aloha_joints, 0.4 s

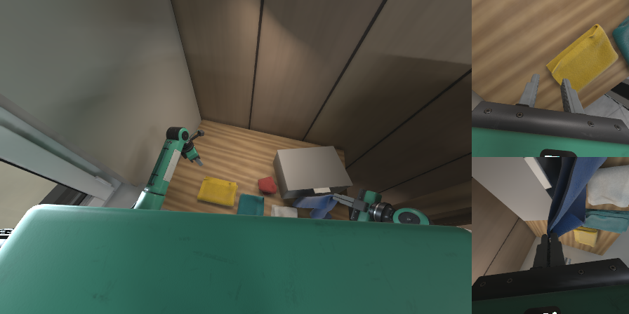R joints -27 8 40 130 64 -88 80, 334 -386 1093, 55 44 -71, -83 27 -48, 2. L joints 14 14 -11 92 31 -102 -43, 538 221 978, -3 -26 -97, -84 -51 16, 36. Torso joints 926. Base. Head 3 58. Camera 122 3 1702, 53 3 -85, 5 -100 0
[0.247, 0.238, -0.188, 1.608, 0.549, -1.776, -0.755, 0.33, -0.479, 0.141, 0.699, 2.262, 1.123, -1.528, 1.394, 0.02, 0.926, 0.000, 0.000, 0.000, 0.052, 1.012]

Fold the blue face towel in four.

[0.247, 0.238, -0.188, 1.607, 0.549, -1.775, -0.755, 0.33, -0.490, 0.042, 0.788, 2.289, 1.325, -1.416, 1.217, 0.00, 0.926, 0.000, 0.000, 0.000, 0.050, 1.011]
